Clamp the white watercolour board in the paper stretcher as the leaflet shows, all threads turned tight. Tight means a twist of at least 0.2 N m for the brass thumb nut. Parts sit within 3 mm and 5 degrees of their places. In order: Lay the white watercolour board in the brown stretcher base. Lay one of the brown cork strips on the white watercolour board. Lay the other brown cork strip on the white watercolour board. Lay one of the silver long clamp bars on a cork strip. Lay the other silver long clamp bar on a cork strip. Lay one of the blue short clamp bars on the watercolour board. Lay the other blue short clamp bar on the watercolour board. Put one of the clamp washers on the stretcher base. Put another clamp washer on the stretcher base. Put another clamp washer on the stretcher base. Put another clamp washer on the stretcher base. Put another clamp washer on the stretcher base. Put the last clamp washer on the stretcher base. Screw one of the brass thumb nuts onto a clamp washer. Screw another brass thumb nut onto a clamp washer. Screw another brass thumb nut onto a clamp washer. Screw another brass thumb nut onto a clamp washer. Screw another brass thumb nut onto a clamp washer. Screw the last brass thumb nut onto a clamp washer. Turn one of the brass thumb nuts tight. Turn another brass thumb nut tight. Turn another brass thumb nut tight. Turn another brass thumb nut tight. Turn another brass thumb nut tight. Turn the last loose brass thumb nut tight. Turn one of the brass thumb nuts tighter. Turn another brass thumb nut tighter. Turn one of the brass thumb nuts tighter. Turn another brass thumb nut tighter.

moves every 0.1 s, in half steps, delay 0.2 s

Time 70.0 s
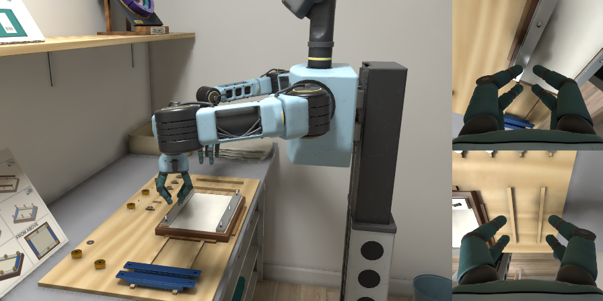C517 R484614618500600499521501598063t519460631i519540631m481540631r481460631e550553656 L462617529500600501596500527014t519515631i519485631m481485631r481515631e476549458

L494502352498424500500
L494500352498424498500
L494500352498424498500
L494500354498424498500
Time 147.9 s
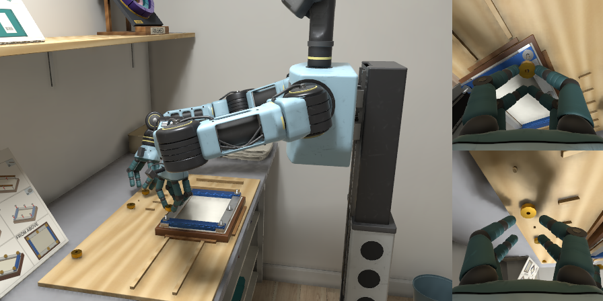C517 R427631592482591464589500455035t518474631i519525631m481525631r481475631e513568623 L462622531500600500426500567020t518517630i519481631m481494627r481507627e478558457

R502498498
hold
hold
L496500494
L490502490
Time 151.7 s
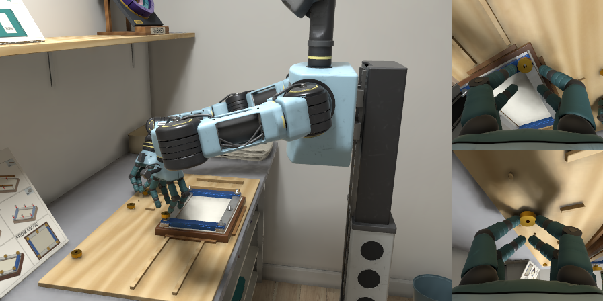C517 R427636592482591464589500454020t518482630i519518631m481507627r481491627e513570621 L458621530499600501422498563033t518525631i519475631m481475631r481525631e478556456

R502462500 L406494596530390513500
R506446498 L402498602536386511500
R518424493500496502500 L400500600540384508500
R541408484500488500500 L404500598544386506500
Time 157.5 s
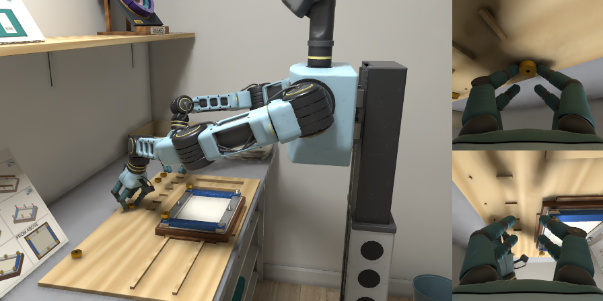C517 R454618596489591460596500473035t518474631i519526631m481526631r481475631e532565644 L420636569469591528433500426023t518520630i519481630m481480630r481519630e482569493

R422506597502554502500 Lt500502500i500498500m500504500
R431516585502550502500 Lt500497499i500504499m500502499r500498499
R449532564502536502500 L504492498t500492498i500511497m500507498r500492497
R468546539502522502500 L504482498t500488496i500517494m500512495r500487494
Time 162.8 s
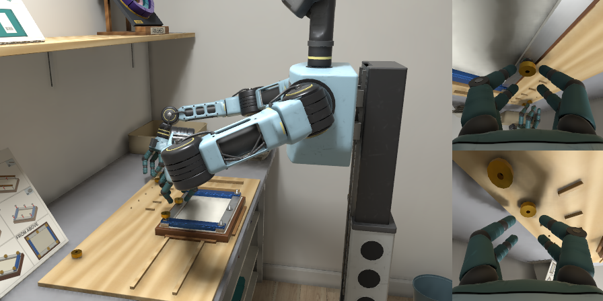C517 R432631622472591470574501433035t518474631i519526631m481526631r481475631e524568636 L461626557487591539405500469033t518525631i519475631m481476631r481524631e480568460

R506518500 L479454477500492498500
R506522498t500506500i500494500m500495500r500505500 L456456452498484496500m500499500
R504518498t500502500i500497499m500499500r500502500 L431468425496474494500
R502514498t500505499i500492498m500493499r500507499 L412484406494468492500
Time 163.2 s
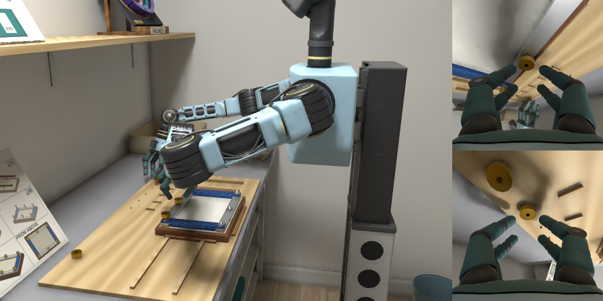C517 R433633622473591470574500433035t518474631i519526631m481526631r481475631e523569636 L460621556487591539405500468034t518525631i519475631m481475631r481525631e480566459

Rt500505500i500495500m500496500r500504500 L400494396494464492500
Rr500504500 L396498394494462492500e510480460
R502498498500502500500t500499501i500502501m500497501r500504501 L396498394492462494500
Rt500498500m500496500r500504500 L398500394490462494500
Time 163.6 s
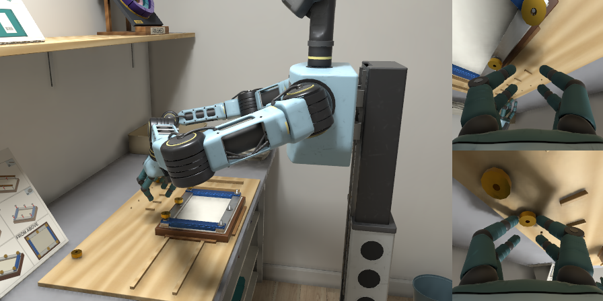C517 R433636622473591470574500433023t518480631i519520630m481521630r481480631e523570635 L446617541485593534413503452035t518526631i519474631m481475631r481525631e481563451

Rm500496500r500503500 L398500394490462494500
Rt500506498i500493498m500496498r500504498 L398498392490460494500
R504490498t500510497i500487496m500492496r500509496 L398498394490460496500
R504480500m500493497 L400500396488462496500
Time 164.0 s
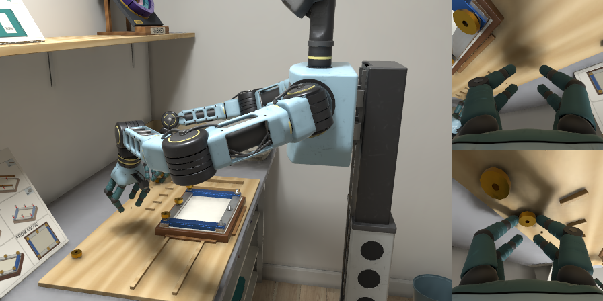C517 R433636622473591470574500432025t518479631i519521631m481517631r481484631e523570635 L427618523483595526426505433035t518526631i519474631m481475631r481525631e482560446

R504464500t500507498i500488496 L406506404488464496500
R504452498 L417514415488466496500
R512428490500498500500m500498500 L440532438492476498500
R527412481500492500500i500487496 L462548458494486500500
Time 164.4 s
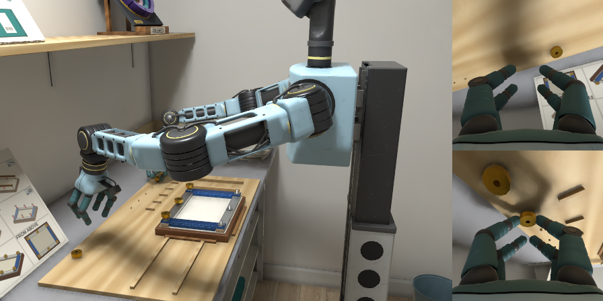C517 R433633622473592470574500432020t518482630i519519631m481510628r481492627e524569636 L409618504482597516444503417035t518526631i519474631m481475631r481525631e481558449

R560422460500478500500t500508498m500498500r500502500 L483560479
R592448438500462500500t500509497i500485494m500497498r500503499 L494560490
R615476420498452498500t500510497i500484494m500496498r500504498 L500546498
R621490415498450498500i500483494m500496498r500504498 L504528500
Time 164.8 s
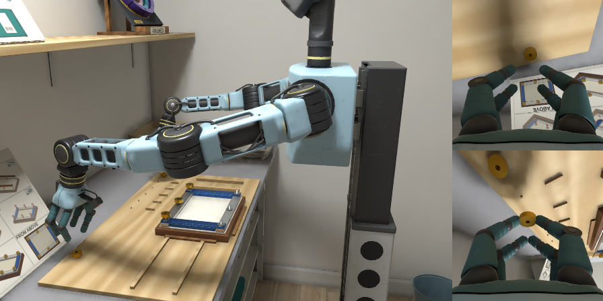C517 R437620619474592469577500436020t518482631i519518631m481508628r481493627e528565642 L400625495483598510454501411035t518526631i519474631m481475631r481525631e479560456

R623498413498450498500
R623500413498450498500 L504504500500500502500
R626500411498450498500e539492520
R626498411498450498500
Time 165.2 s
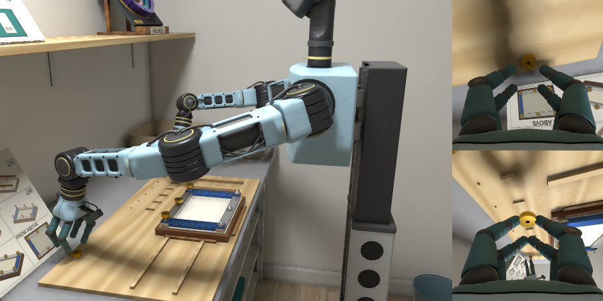C517 R457617605483592464591501459019t518482631i519518631m481507627r481494627e539564649 L400632495482598510454500411035t518526631i519474631m481475631r481525631e479563458

R626500411498450498500
R624500411498450498500
R624500411498450498500
R621498413498450498500
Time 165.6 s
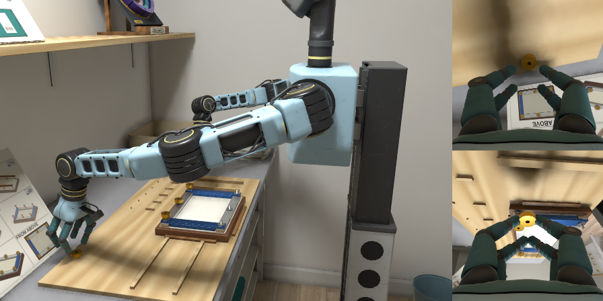C517 R479617589494592460599501488019t518482631i519518631m481507627r481494627e546563652 L400632495481598510454500411035t518526631i519474631m481475631r481525631e479563458

R615500418500454498500
R601502428500460498500
R574510449500470498500
R545518468498482498500
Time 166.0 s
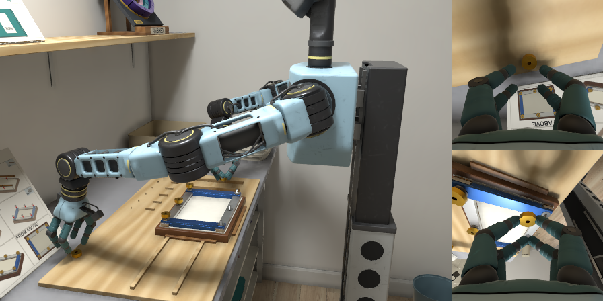C517 R500617574507592461599500517019t518482631i519518631m481507627r481494627e548564652 L400632495481598510454500411035t518526631i519474631m481475631r481525631e479563458

R523518485
R508510494 L502498500
hold
hold
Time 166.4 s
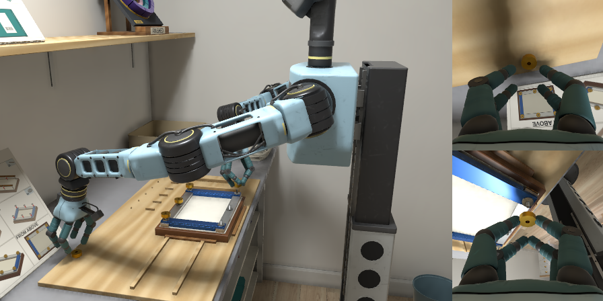C517 R509620567512592462595500530019t518482631i519518631m481507627r481494627e547567651 L400632495481598510454500411035t518526631i519474631m481475631r481525631e479563458

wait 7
R502500502
L502498502
hold
hold
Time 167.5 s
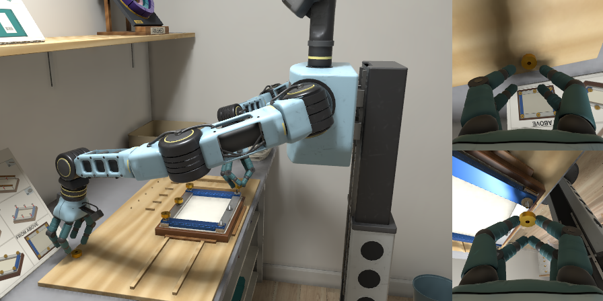C517 R510620567513591461595499530019t518482631i519518631m481507627r481494627e547567651 L400632495481598510454500411035t518526631i519474631m481475631r481525631e479563458

hold
R500500504
R500500508
R498502510
R500502508
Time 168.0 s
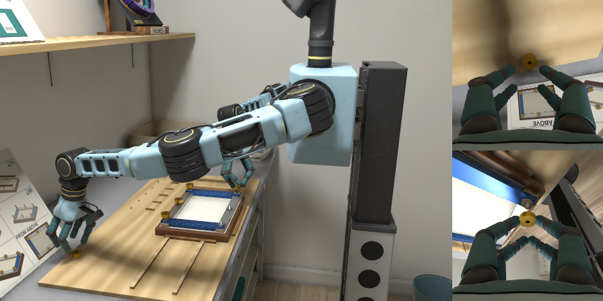C517 R510620568513591461595499530019t518482631i519518631m481507627r481494627e547567651 L400632495481598510454500411035t518526631i519474631m481475631r481525631e479563458

R500504506
R500506502
R502510500 L504500498
R502512500
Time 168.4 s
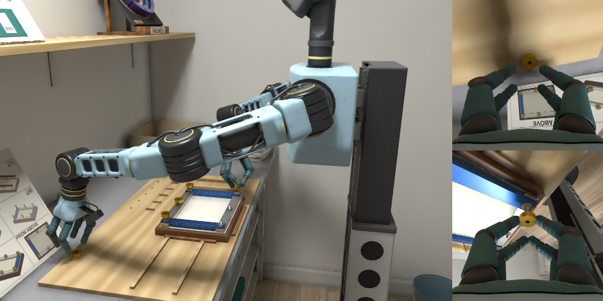C517 R509621569513591461595499530019t518482631i519518631m481507627r481494627e548566652 L400632495481598510454500411035t518526631i519474631m481475631r481525631e479563458

R502514500
R502512500t500508498i500488496m500497499r500502499
R502508500t500503500i500496499m500499500r500501500
R502504500t500499500i500501500m500501500r500499500
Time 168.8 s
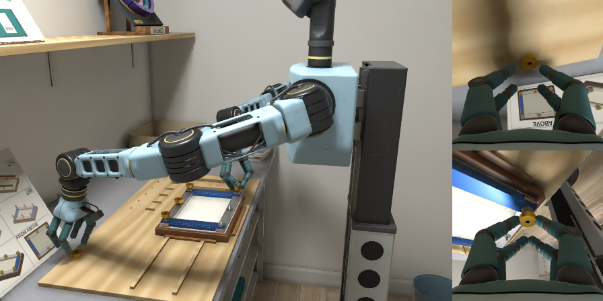C517 R509623569513591461595499530019t518482631i519518631m481507627r481494627e548567651 L400632495481598510454500411035t518526631i519474631m481475631r481525631e479563458

Rt500497500i500503500m500503500r500497500
Rt500495499i500505499m500505500r500495500
Rt500494499i500506499m500511502r500488502
R502500500t500497500i500503500m500512503r500487503
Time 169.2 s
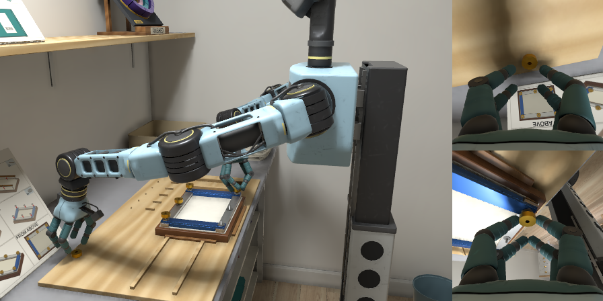C517 R509624569513591461595499530024t518480631i519520631m481509627r481493627e548567651 L400632495481598510454500411035t518526631i519474631m481475631r481525631e479563458

Rm500510503r500489503
Rm500507502r500492503 L502498500
hold
Rr500497501
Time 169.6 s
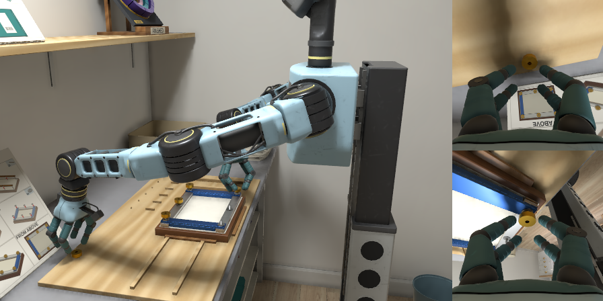C517 R509624569513591461595499530033t518475631i519524631m481520630r481481629e548567651 L400632495481598510454500411035t518526631i519474631m481475631r481525631e479563458

hold
Rm500501500
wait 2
R502484500 L502504496
R498470504500498502500t500499500i500501500m500502500r500499500 L502510494500498500500
R479460521502492504500 L504518494
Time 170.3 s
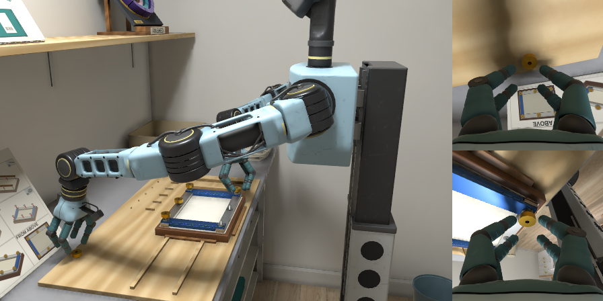C517 R509624569513591461595499530032t518476631i519524631m481524631r481476631e548567651 L400632495481598510454500411035t518526631i519474631m481475631r481525631e479563458

R456464544504484508500 L504522496t500494500i500506500m500506500r500494500
R431476569508476510500r500499500 L504520498t500498500i500502500m500502500r500498500
R412488589509470514500 L502514500t500495499i500508498m500507498r500492498
R404496598511466514500e474482497 L502506500t500495500i500505500m500505500r500495500
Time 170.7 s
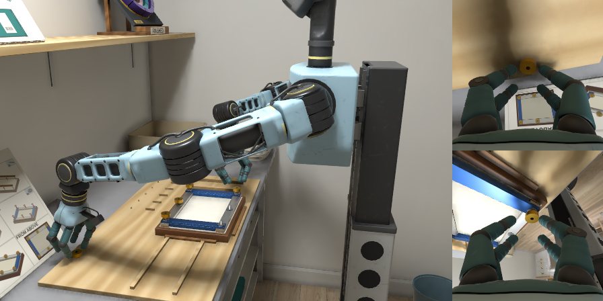C517 R504618574512592463594502535034t518475631i519525631m481526631r481475631e548565652 L400635494481598510454500411030t518523631i519477631m481477631r481523631e479564459

R402498602511464514500 Lt500496500
R402498602513464515500 Lt500501501i500500501r500497501
R400498602513466517500 Lt501500500r500499500
R400498600515466517500 Lt500496499i500507498m500505498r500495498
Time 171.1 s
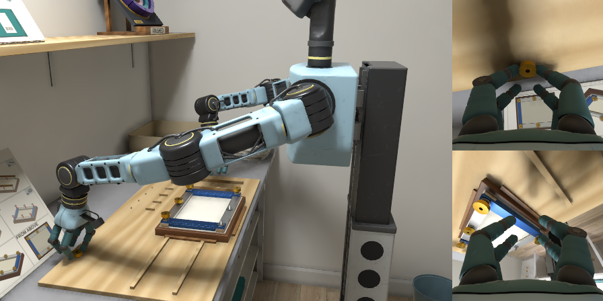C517 R487617592511595471584506554034t518475631i519525631m481526631r481475631e544562652 L400637494481598510454500411023t518519631i519480631m481482631r481518631e479565459

R400498602517466515500 Lt500491497i500513496m500511496r500489496
R400500602519466515500 L502490498t500489496i500517493m500514494r500486494
R402500602519466515500 L502478498i500516494
R402500602519466515500 L502460500t500489497i500517494m500507498
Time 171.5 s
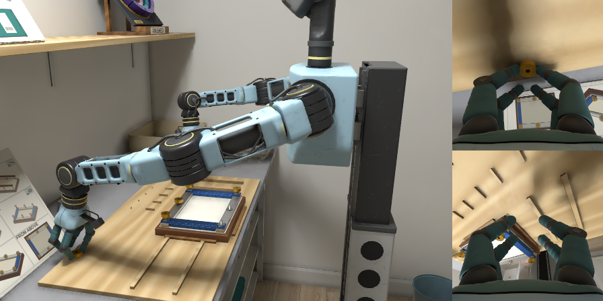C517 R469617610508598481570508571034t518475631i519525631m481526631r481475631e537561649 L400637494481598510454500411020t519518631i519482631m481489629r481511629e479565459

R404500600522468513500 L506446500r500496499
R414510589522470513500 L520422503500506500500
R429522573520474511500 L538406507500514500500
R452540550514482509500 L577420519500538500500
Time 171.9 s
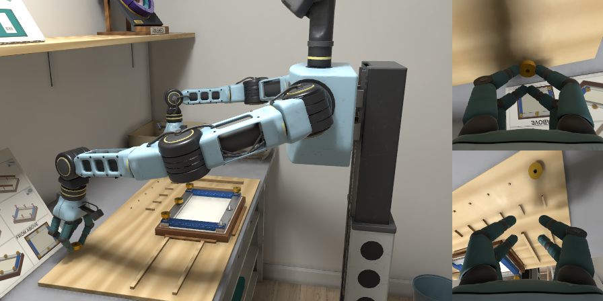C517 R452618628504600492554504584034t518475631i519525631m481526631r481475631e527559643 L400630494481598510454500411020t519518631i519482631m481494627r481506627e479562457

R471554533 L615450530500562498500
R487562516 L643478538500578498500
R496560506 L653492540500582498500e537492433
R500546502 L655498540500582498500
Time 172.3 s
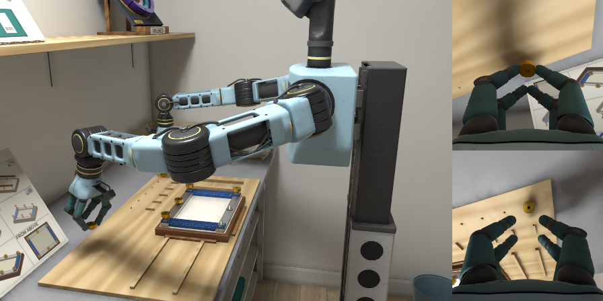C517 R443625637501600499546501589034t518475631i519525631m481526631r481475631e520560636 L414618498483598514434499425020t519518631i519482631m481494627r481506627e483558445

R502528500 L655500540500582496500
L654500542500580496500
L654500542500580496500
R502500500 L654500542500580498500
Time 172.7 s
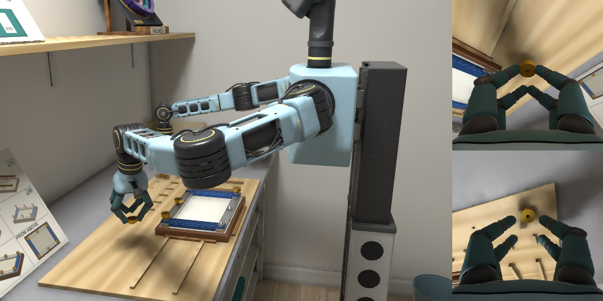C517 R442632637500600499546500589034t518475631i519525631m481526631r481475631e518563633 L440617505491598519406499465020t519518631i519482631m481494627r481506627e489557433

L652500542500582498500
L652500544500582498500
L652500542500582496500
L650500542500580496500e481510525
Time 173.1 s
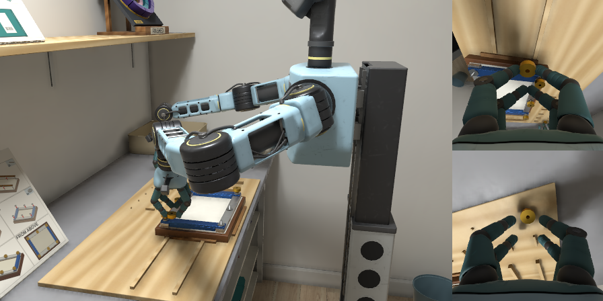C517 R442633637500600500546500589034t518475631i519525631m481526631r481475631e518563633 L467617513501598521401498512020t519518631i519482631m481494627r481506627e493557429

L643502540500574498500e475510537
L617510533500560498500e477516537
L585518523500544498500
L548520512500526498500
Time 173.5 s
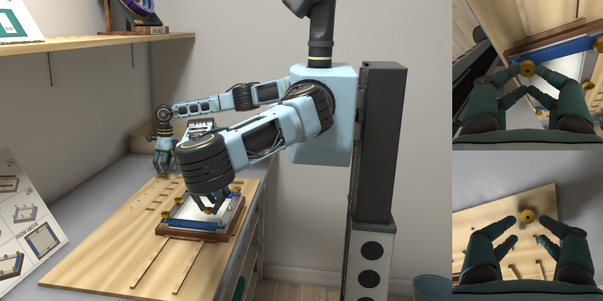C517 R442633637500600500546500589034t518475631i519525631m481526631r481475631e518563633 L492617520510598517417499555020t519518631i519482631m481494627r481506627e490559433

L522516505
L508510500
hold
hold
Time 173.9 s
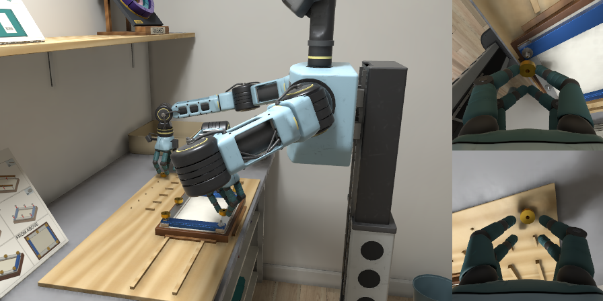C517 R442633637500600500546500589034t518475631i519525631m481526631r481475631e518563633 L500621522514598515426500567020t519518631i519482631m481494627r481506627e488562437

hold
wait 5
L496500494
L492502490
L490502488
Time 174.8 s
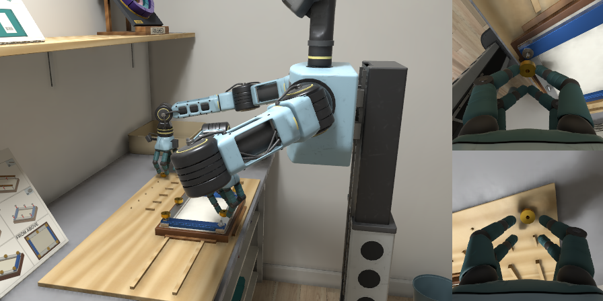C517 R442633637500600500546500589034t518475631i519525631m481526631r481475631e518563633 L500621522514598515426500567020t519518631i519482631m481494627r481506627e488562437

L492504490
L494504492
L498506496
L500510498
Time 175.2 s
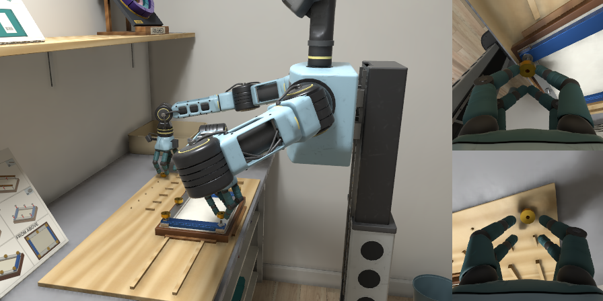C517 R442633637500600500546500589034t518475631i519525631m481526631r481475631e518563633 L499622520514598515426500567020t519518631i519482631m481494627r481506627e489562436

L502512500
L502514498
L502512498t500492497i500513495m500503498r500496498
L502508498t500497499i500505498m500501499r500499499
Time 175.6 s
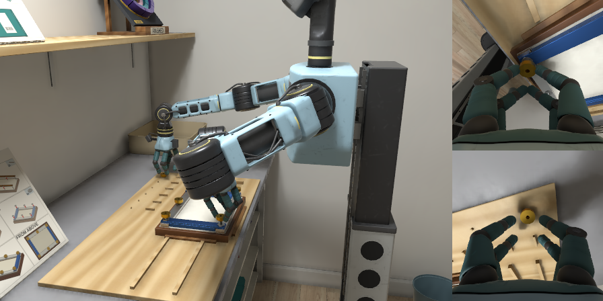C517 R442633637500600500546500589034t518475631i519525631m481526631r481475631e518563633 L498624520514598515426500567020t519518631i519482631m481494627r481506627e490562435

L502504500t500501500i500499500m500499500r500501500
L502502500t500503500i500497500m500497500r500503500
Lt500505500i500495500m500495501r500505501
Lt500507500i500494500m500488502r500512502
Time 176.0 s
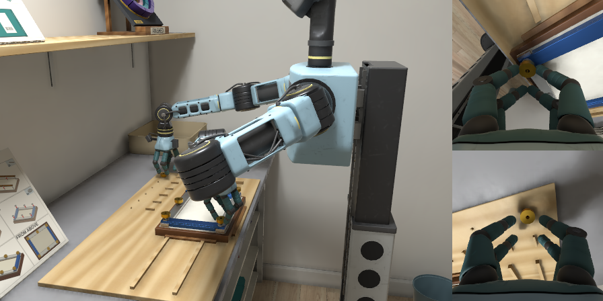C517 R442633637500600500546500589034t518475631i519525631m481526631r481475631e518563633 L498625520514598515426500567023t519519631i519480631m481493627r481507627e490563435

Lt500503500i500497500m500487503r500513503
Lt500501500m500489502r500511502
Lm500493502r500507502
Lm500496501r500504501
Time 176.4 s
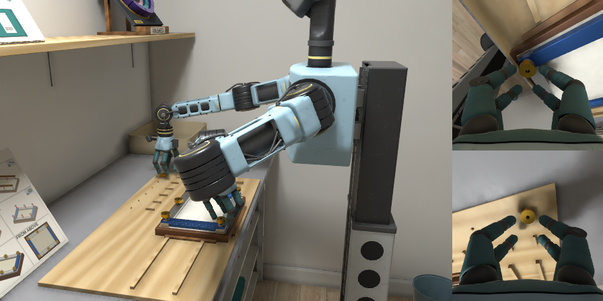C517 R442633637500600500546500589034t518475631i519525631m481526631r481475631e518563633 L498625520514598515426500567033t519525631i519475631m481482630r481518630e490563435

hold
hold
R506504498 L502486498m500499500r500501500
R506512496502500500500 L500468496
R506520496 L486446487
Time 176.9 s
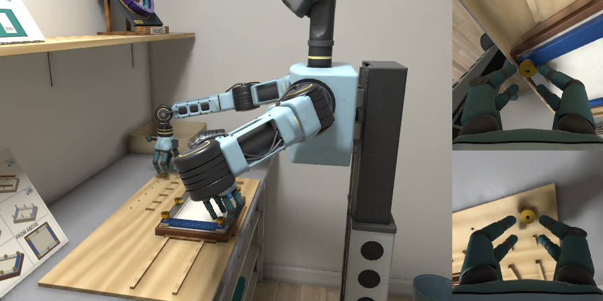C517 R442633637500600500546500589034t518475631i519525631m481526631r481475631e518563633 L498625520514598515426500567033t519524631i519475631m481477631r481523631e490563435

R504522498t500506500i500494500m500494500r500506500 L471436475496500502500
R504518498t500501500i500498500m500498500r500502500 L440450452494500506500
R502514498t500505499i500492498m500493498r500508498 L415474431490500508500
Rt500505500i500495500m500496500r500505500 L397492416490500510500
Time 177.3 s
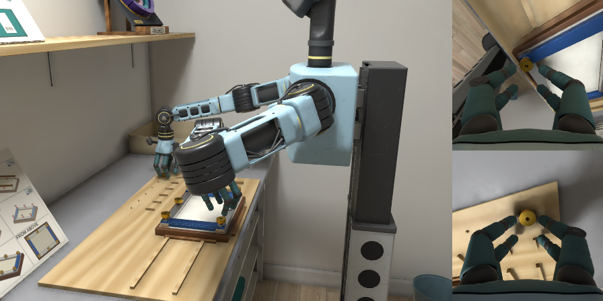C517 R443636637500600501546500589029t518477631i519523631m481523631r481477631e518564632 L495616517513598514426500567033t519524631i519475631m481476631r481524631e490559433

Rt500504500 L391498412488500510500
Rt500499501i500502501m500497501r500503501 L391500412488500512500
Rm500497500r500503500 L393500414488500512500
Rt500501500i500498500m500499500r500502500 L401500420488500512500
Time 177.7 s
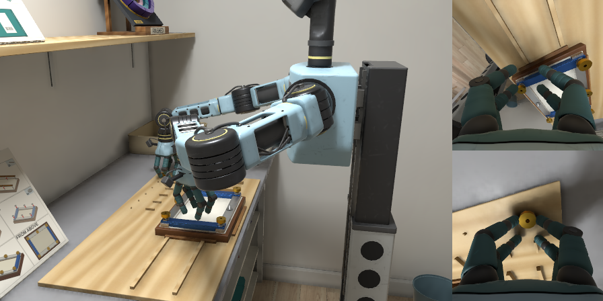C517 R443638637500600501546499589023t518481631i519520631m481519631r481482631e518565631 L477614503508599509426500567033t519524631i519475631m481476631r481524631e495554426

R504498500t500507498i500490497m500494498r500507497 L411500428490500510500
R504490500t500511497i500484495m500488496r500513495 L432500445492500508500
R504480500t500512496i500482494m500486495r500515494 L453500462494500506500
R502466498i500483494r500510496 L477500479
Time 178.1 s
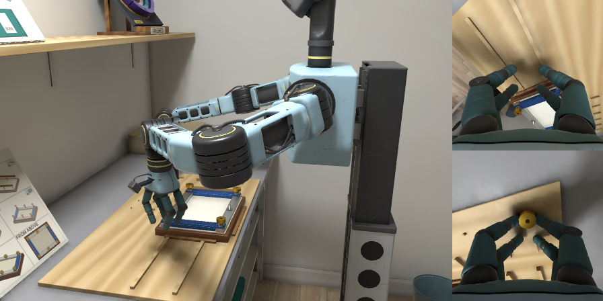C517 R443638637500600501546499589021t518481631i519519631m481515630r481487630e518565632 L459614489503600502426500567033t519524631i519475631m481476631r481524631e498552423

R504452498t500511496i500482493m500493497r500506497 L490500492498500504500
R508426494r500505498
R515406485500498500500m500495498
R538414453500478500500 L504498500
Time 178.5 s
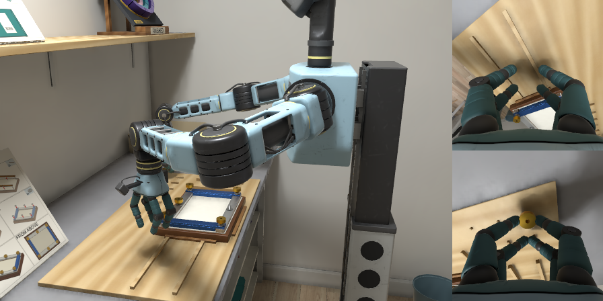C517 R443632637500600501546499589019t518482631i519518631m481507627r481495627e519563633 L455614485501600500426500567033t519524631i519475631m481476631r481524631e498552423

R561438420500456500500
R582468393498440498500
R589486383498436498500
R593496380498436498500
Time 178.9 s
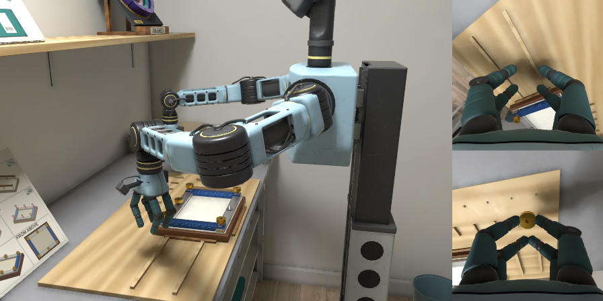C517 R449618628499600501531499595019t518482631i519518631m481507628r481495627e524559641 L455614486500600500426500567033t519524631i519475631m481476631r481524631e498552423

R591500379498436498500
R591500377498436498500
R591502377498434498500
R593500378498434498500
